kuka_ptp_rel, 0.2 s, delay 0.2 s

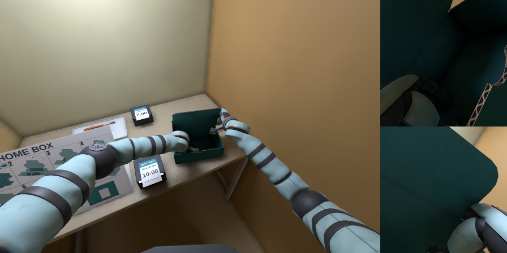R joints 37 26 -27 89 11 -52 73, 648 -150 976, 55 22 -81, 84 -14 53, 30, tips 12 18 105, 17 60 105, 3 61 105. L joints 72 15 -88 55 53 -52 85, 592 1 816, 2 0 -100, -99 16 -2, 25, tips 11 -21 104, 18 -57 105, 3 -60 105. Torso joints 306. Base. Head -2 40. Camera 111 -4 1440, 72 -3 -69, -3 -100 0

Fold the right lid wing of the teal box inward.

R: PTP_REL {A1 2.26, A2 4.25, A3 -0.70, A4 -3.79, A5 14.05, A6 4.73, A7 -3.68}
L: PTP_REL {A1 -0.35, A2 -0.81, A3 -0.15, A4 -1.62, A5 -0.09, A6 0.97, A7 -0.74}
L: GRIP(27.7)
